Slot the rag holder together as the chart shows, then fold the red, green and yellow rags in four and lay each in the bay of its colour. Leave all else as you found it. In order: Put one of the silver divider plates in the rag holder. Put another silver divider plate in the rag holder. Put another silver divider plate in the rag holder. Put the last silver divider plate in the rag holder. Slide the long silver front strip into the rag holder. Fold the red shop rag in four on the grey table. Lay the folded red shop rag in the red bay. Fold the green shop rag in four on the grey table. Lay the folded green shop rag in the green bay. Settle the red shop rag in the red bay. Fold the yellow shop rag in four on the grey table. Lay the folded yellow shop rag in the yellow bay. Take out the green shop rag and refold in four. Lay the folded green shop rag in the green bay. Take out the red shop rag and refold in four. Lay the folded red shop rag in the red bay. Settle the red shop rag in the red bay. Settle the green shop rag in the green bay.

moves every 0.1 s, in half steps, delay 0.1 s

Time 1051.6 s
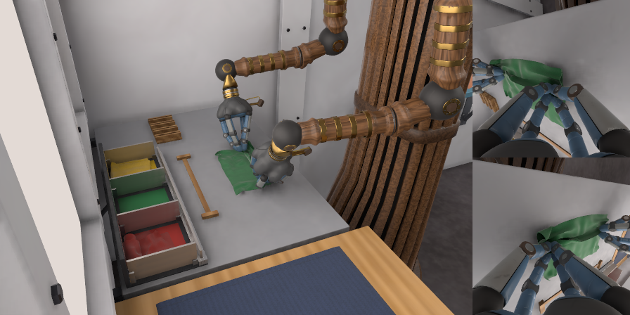C533 R504691571518584450453462420001t500490679i508500683m499511683r487503680e592612626 L522691519483585550587537467001t500510679i511501682m498489681r486496678e636612494

R505462497t500510494i480500489m501480489r516497491 L501462504t500491495i482499489m502518490r513504493
R502448496t500507496i485500493m501485492r511497494 L501448504t500494497i486499492m502513493r508504496
R503452498t500508496i484500492m501483491r512497493 L502452503t500493496i485499491m502514492r509504495
R502466499t500509495i482500491m501481490r514497492 L501464502t500491495i483499490m502516491r511504494
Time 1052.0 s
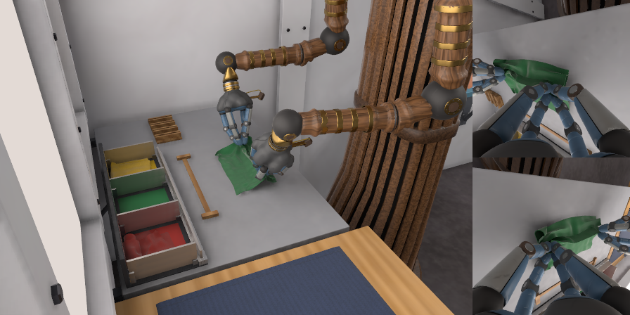C533 R504682570517585450453462420001t500490680i509500683m499511683r487503680e593611627 L522681520482585550587537467002t500510679i512501682m498488681r486496679e638612494

R502482499t500511494i479500489m501480489r516497491 L500482500t500490495i481499489m502518490r513504493
Rt500510495i482500491m501482490r515497492 L502494499t500493497i486499492m502513493r508504496
Rt500508496i485500493m501485492r512497494
R503498501
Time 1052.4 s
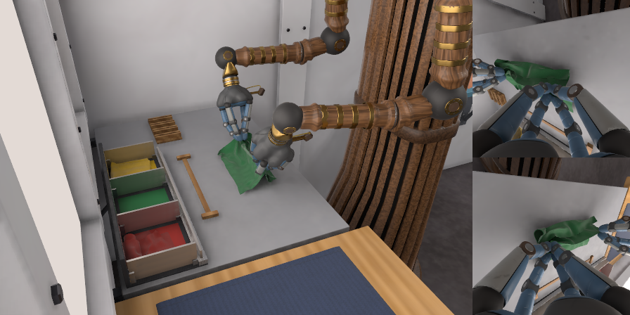C533 R504679570518585450453462420001t500490680i508500683m499511683r486503680e593611626 L522679520483585550587537467002t500510680i511502682m498488681r485497679e638612494

Lr509503495
hold
hold
hold
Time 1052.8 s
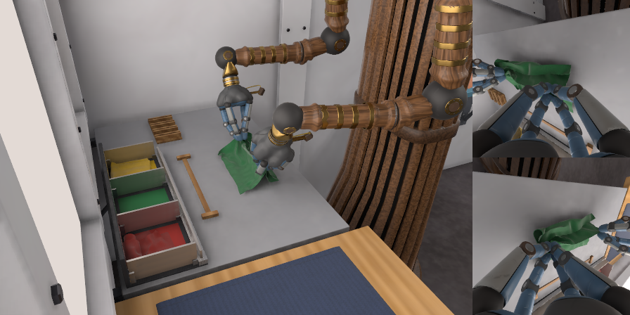C533 R504679570518585450453462420002t500489680i508500683m499511683r486503680e593611627 L522679520483585550587537467002t500510680i511502682m498488681r485497679e638612494

hold
hold
hold
hold
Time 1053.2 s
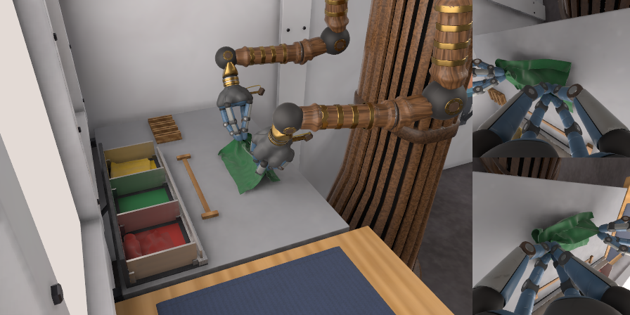C533 R504679570518584450453462420002t500489680i508500683m499511683r486503680e593611627 L522679520483585550587537467002t500510680i511502682m498488681r485497679e638612494

hold
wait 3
R503506501 L503506501
R503514501 L502514499
R500524500 L502524499
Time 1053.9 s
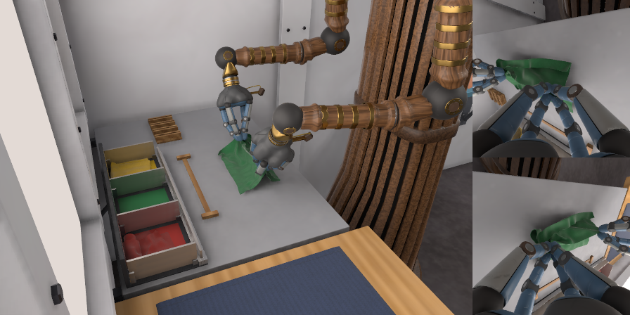C533 R504680570518584450453462420002t500489680i508500683m499511683r486503680e593611626 L522680520483585550587537467002t500510680i511502682m498488681r485497679e637612494

R500530500 L502530499
R501526502 L502526499
R501518502 L502516499
R501520502 L502508499
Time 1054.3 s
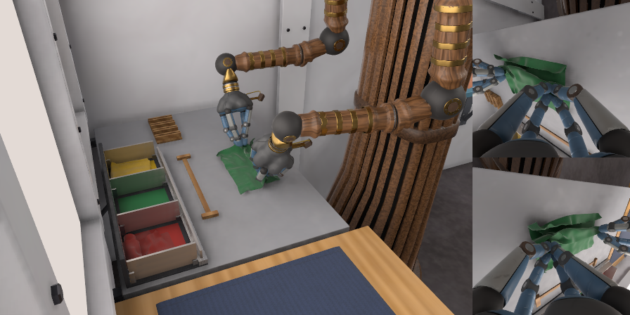C533 R504686570518584449453462420002t500489680i508500683m499511683r486503680e592611626 L522686520483585551587537467002t500510680i511502682m498488681r485497679e637612494

R501524502
R501520502
R501514502t500507496i486500493r511497494
R501508502t500493500i502500500m501501498r497497498
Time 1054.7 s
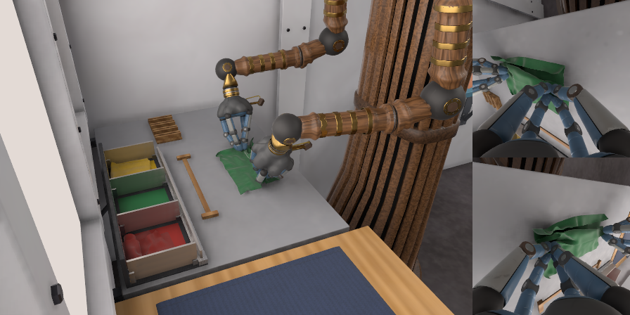C533 R504691570518584449453462420002t500489680i508500683m499511683r486503680e592612625 L522687520483585550587537467002t500510680i511502682m498488681r485497679e637612494

Rt500466503i532499502m501534502r477497500
Rt500451501i552499498m502553499r457497500
R504500499t500451502i553500496m501547497r450498500
R507506500t500458500i536500494m500530494r452498498
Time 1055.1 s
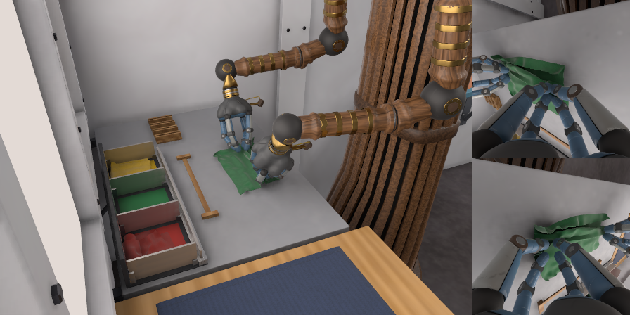C533 R503690570518584449453462420057t500468676i538500684m500545684r467502678e591611625 L522687520483585550587537467002t500510680i511501682m498488681r485497679e637612494

R506510501t500461500i518500496m500513496r458497497 Lt500492496i485499492m502514493r510503495
R506512501t500460501r461496499 L502498499t500491495i483499490m502516491r512503494
R507512503t500461502r463496500 Lt500490494i481499489m501519490r514503493
R508514504t500463503i501500500r466496502 Lt500488493i479499487m501520488r515504491
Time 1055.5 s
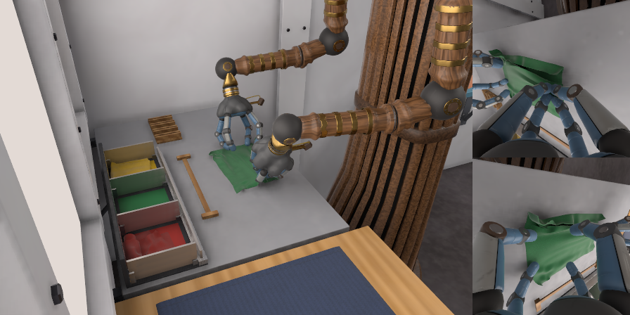C533 R504689568517585450454462420100t500445672i564500679m500564679r442501673e592612625 L522687520483584551587538467002t500510680i512501682m498488681r486496679e636612494

R508516504499500498500t500464503r467498502 Lt500487492i477499486m502522487r516504490
R508516504t500465504r467499503 Lt500486492i475499485m502524486r518504489
R509516503t500466504r467499503
R509516503t500478505i499500500m500499500r480501505
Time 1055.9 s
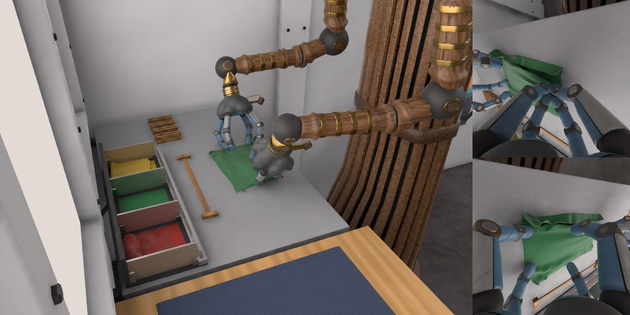C533 R504687568517585451454463419107t500438674i565500679m500565679r437498674e591612625 L522687520483584551587538467002t500510679i511501682m499489681r487496679e636612494

R511518502t500496504i493500499m500493499r499503504
R511518502t500504503i487500498m500487498r509503502
R511516498t500506501i485500497m500485497r511502500
R509512492t500504501i490500499m500490499r508500500
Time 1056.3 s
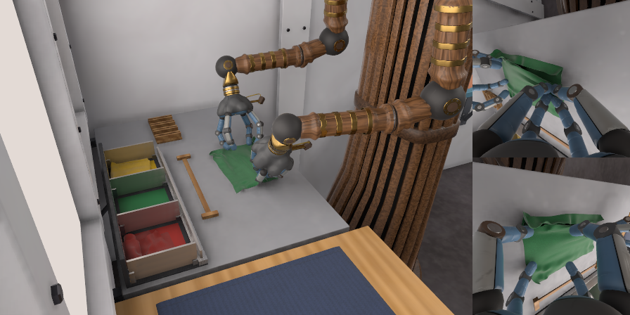C533 R504688568518586452454464419093t500444676i556500678m500556678r444501677e592612625 L522687520483585550587537467001t500510680i511501682m499489681r487496679e637612494

R508508490 Lt500490494i481498489m501518490r513504493
R506504491t500499502i499500501m500499501r501499501 Lt500493496i486498492m501513493r508504496
R505502494i500500501m500500501
R505500494
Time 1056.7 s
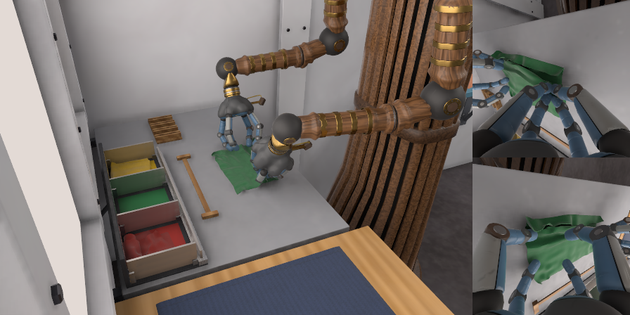C533 R505688567518585451453464419080t500450676i550500677m500550677r450500677e592612626 L522687520483585550587537467002t500511680i511502682m498489681r486497679e637612494

R505500494t500497502r499500501 Lr509503495
R505500494i501500501m500501501r499500501
R505498494r499500501
R505498494m500500501
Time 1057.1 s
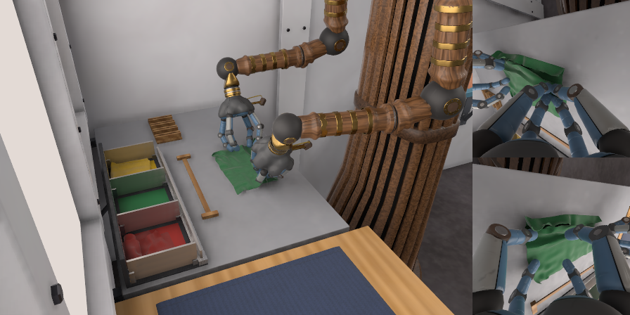C533 R506688566518585450453463420081t500450677i550500678m500550678r449500678e592611626 L522686520483585550587537467002t500511680i511502682m498489681r486497679e637612494

R505498494
R504498495
R504498495
R504496495
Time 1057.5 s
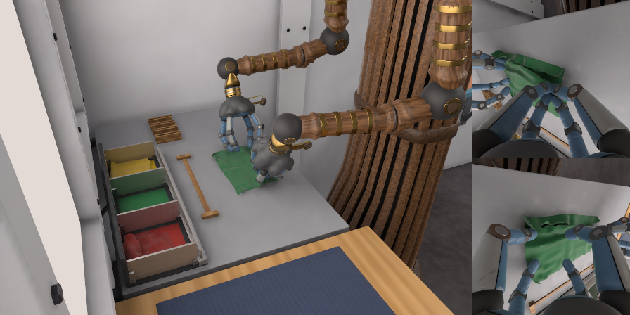C533 R506687565518585450453463420082t500448678i551500679m500550679r449500678e593611626 L522686520483585550587537467002t500511680i511502682m498489681r486497679e637612494

R504496495
R504496495t500497500i504500500m500505500r496500500
R504496495t500492500i509500500m500510500r491500500
Rt500488500i513500500m500514500r487500500
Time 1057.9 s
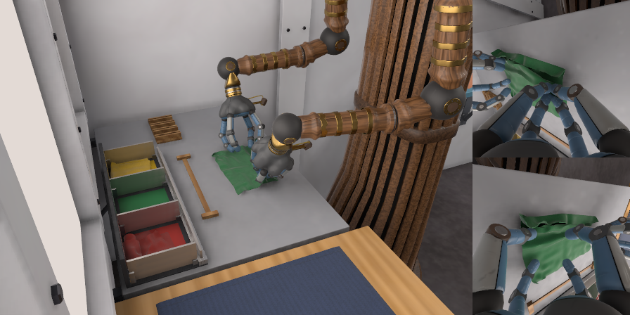C533 R506687563518585450453462420087t500446678i553500679m500552679r447500678e593611626 L522686520483585550587537467002t500511680i511502682m498489681r486497679e637612494

R503496498
R503488501
R503476501t500498501
R501456502
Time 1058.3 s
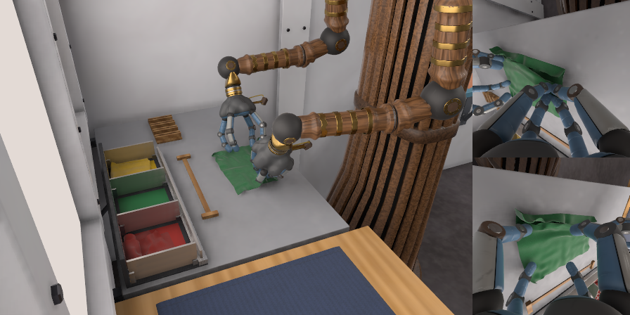C533 R507685563518585450453462420109t500435678i564500679m500564679r436500678e593611626 L522687520483585550587537467002t500511680i511502682m498489681r486497679e637612494

R502446499
R502464499
hold
hold
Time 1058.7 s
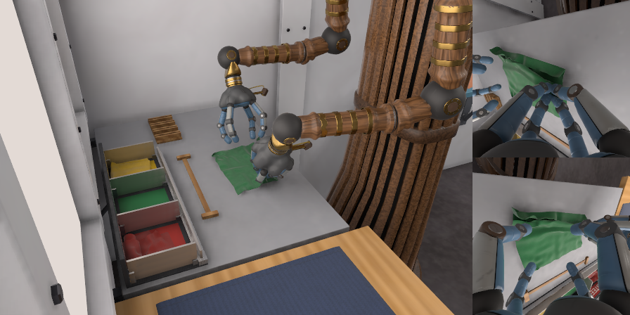C533 R507677563518585450453462420110t500435679i564500679m500564679r436500678e594611627 L522687520483585550587537467002t500511680i511502682m498489681r486497679e637612494

hold
R503504505500498500500t500503499i497500500m500497500r502500500
R508510509500496500500t500509499i492500500m500492500r508500500
R511516509t500504500i498500500m500497500r503500500
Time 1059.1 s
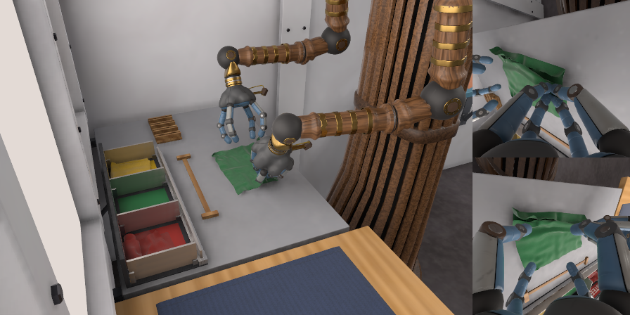C533 R507677564519585450454462419107t500437679i563500679m500563679r436500678e594611627 L522687520483585550587537467002t500511680i511502682m498489681r486497679e637612494

R510518508t500504499i494500499m500494499r506500499
R510518508t500501500i498500500m500498500r501500500
R511518509t500504500i496500500m500495500r504500500
R514516510i496500501r503500501
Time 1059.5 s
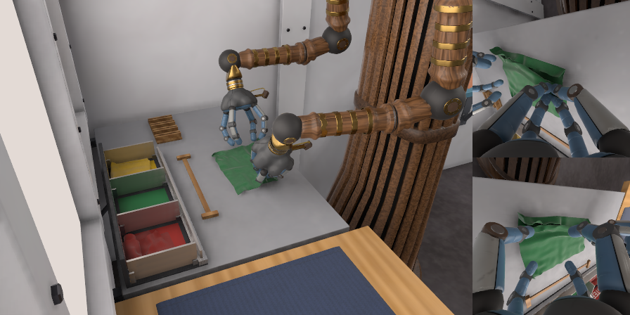C533 R509681566519584450455462419096t500442678i558500678m500558678r442500678e595611628 L522687520483585550587537467002t500511680i511502682m498489681r486497679e637612494

R517512508t500504501i496500501m500496501r504500501
R523510509t500500501i500500501m500499500r500500501
R528510510t500505499i493500498m500492498r507500498
R527512508t500502500i498500500m500499500r502500500
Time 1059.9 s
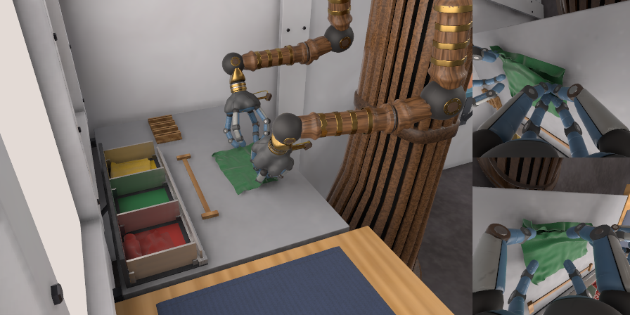C533 R513684568519585450455462419089t500445679i555500679m500554679r445500679e599609630 L522687520483585550587537467002t500511680i511502682m498489681r486497679e637612494

R523514509t500504499i494500499m500495499r506500499
R516512506t500499501i502500501m500502501r499500501e507496514
R509510503t500499500
hold
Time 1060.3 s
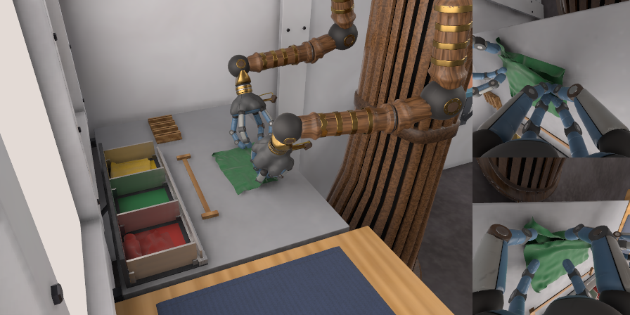C533 R517687569519585450455462419082t500449679i551500679m500551678r449500678e601609633 L522687520483585550587537467002t500511680i511502682m498489681r486497679e637612494

R503502501t500496500i503500500m500503500r497500500
Rt500489501i508500500m500508500r492500500
R502500499t500481501i513500500m500513500r485500500
R501500497t500473500i517500500m500517500r477500500
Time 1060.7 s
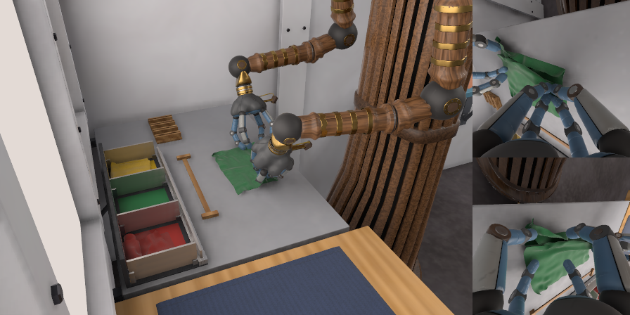C533 R517687569519585450455463419090t500446678i557500679m500556679r445500679e601609633 L522687520483585550587537467002t500511680i511502682m498489681r486497679e637612494

R502502496t500467499i518500500m500519500r471499499
R502504496t500462498i519500500m500519500r467499498
R501506497t500463497i515500500m500515500r467498497
R501508497t500466497r469499497
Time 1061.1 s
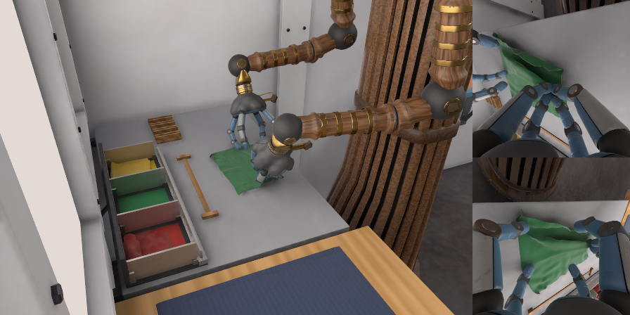C533 R516685567519585451455463419135t500423677i578500679m500578679r423501678e601609633 L522687520483585550587537467002t500511680i511502682m498489681r486497679e637612494

R502512499t500472497r474498497
R503514501t500478497
R504514499t500482498
R504514499t500486498r487497499
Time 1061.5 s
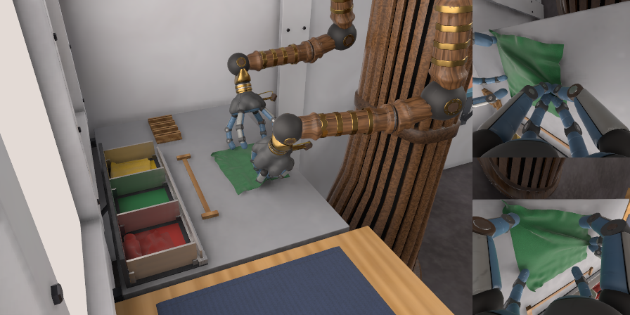C533 R516684566519586452455465418158t500406677i584500679m500584679r407502677e600609632 L522687520483585550587537467002t500511680i511502682m498489681r486497679e637612494

R503514498t500505501i497500500m500496500r504498502
R503514498t500516502i490500500m500490500r516498503
R502512496t500523502i483500500m500483500r525499502
R504510492t500519501i483500500m500482500r526498502
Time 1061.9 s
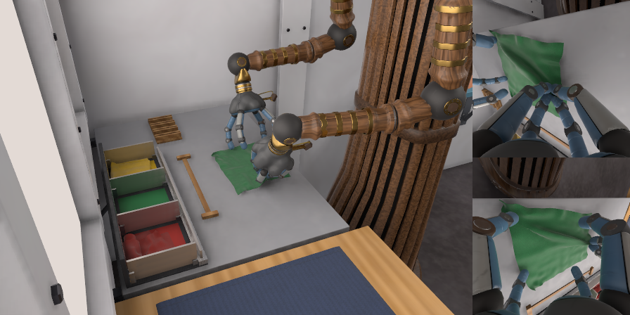C533 R515685566518586453455465418144t500414679i579500679m500578679r412502678e600609632 L522687520483585550587537467002t500511680i511502682m498489681r486497679e637613494

R503504491i490500499m500489499r515498500
R502498492t500505499
R500496493t500503499
R499496496t500498500i508500500m500509501r495500500
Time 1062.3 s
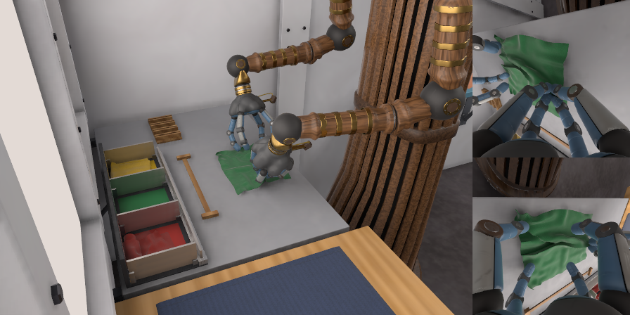C533 R516685564519585451455463419115t500429678i566500678m500564678r432500679e600609632 L522687520483585550587537467002t500511680i511502682m498489681r486497679e637612494

R499494496t500491501i513500501m500515501r489500500
R501484497t500486501i518500501m500519501r484500500
R499472498t500504500i495500500m500495500r504500500
R488462496t500512500r511500500
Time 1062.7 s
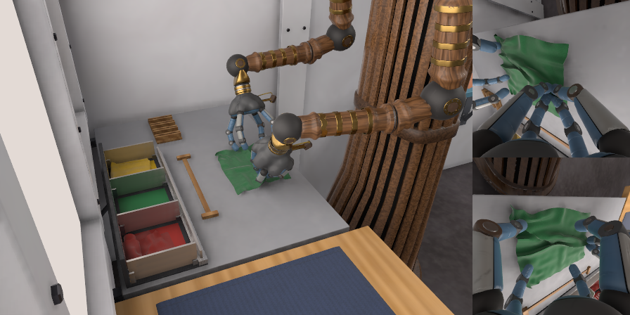C533 R515683564519585450455462419140t500420679i580500680m500579679r420500679e600609632 L522686520483585550587537467002t500511680i511502682m498489681r486497679e637612494

R474458494t500512499i490500499m500490499r511500499
R463470492t500510500i491500500m500492500r510500500
R458484492t500511500i489500500m500489500r512500500
R467494494t500511500i488500500m500488500r512500500
